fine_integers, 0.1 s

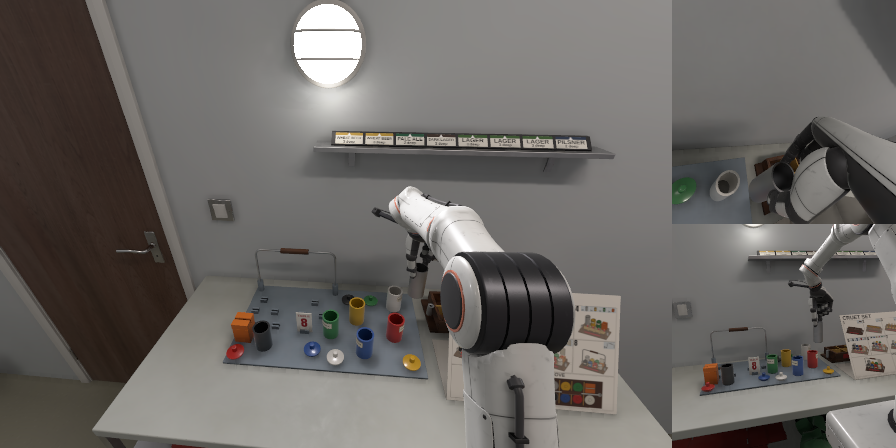R 777 -39 218, -3 -1 -100, 75 -67 -2, 27, tips 21 33 176, 21 100 178, 9 64 89, -15 61 80, -31 60 72. Base. Camera 33 164 785, 87 7 -49, 8 -100 0
77681,-3876,21759,-28622,-12821,463,2721,2133,3314,17644,2112,9959,17792,905,6371,8870,-1465,6087,7981,-3128,5963,7223,0,0,0

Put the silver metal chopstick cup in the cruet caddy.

79531,-8635,21549,-28718,-12820,364,1219,2133,5014,17244,2341,8174,17395,907,6374,8861,-1460,6078,7976,-3068,5957,7214,17,-9,5
